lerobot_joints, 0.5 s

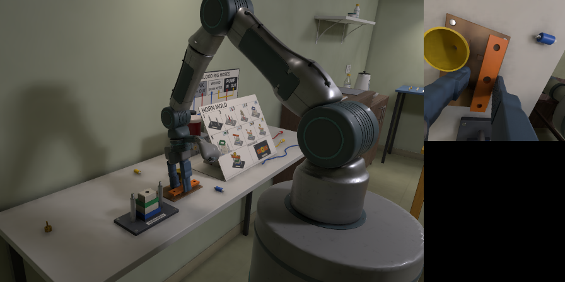R joints -5 50 102 -3 39 -96, 527 31 27, -21 -5 -98, -95 -22 22, 42. Torso joints 251. Base. Camera -284 595 542, 73 -60 -33, -62 -78 5
{"j1.pos": -4.7, "j2.pos": 50.1, "j3.pos": 102.4, "j4.pos": -2.8, "j5.pos": 39.5, "j6.pos": -96.2, "grip.pos": 47, "t1.pos": 250.8, "forward.pos": 0.0, "left.pos": 0.0, "turn_left.pos": 0.0}

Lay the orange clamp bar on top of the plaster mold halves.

{"j1.pos": -4.6, "j2.pos": 50.1, "j3.pos": 102.4, "j4.pos": -2.8, "j5.pos": 39.6, "j6.pos": -96.4, "grip.pos": 23, "t1.pos": 250.8, "forward.pos": 0.0, "left.pos": 0.2, "turn_left.pos": 0.0}
